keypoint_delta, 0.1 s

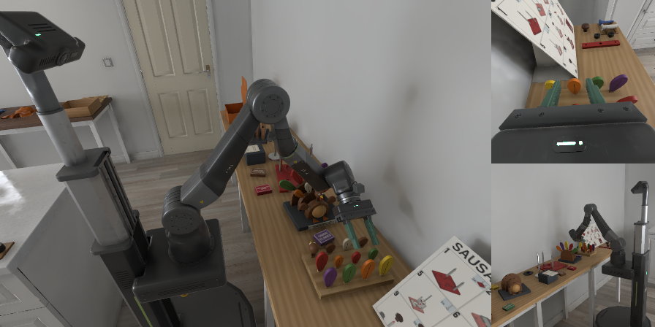R 322 595 472, 15 54 -82, -98 0 -18, 49. Base. Camera 744, -3 53 84, 100 5 0

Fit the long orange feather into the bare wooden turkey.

R501511495500504502500504502 B500500500
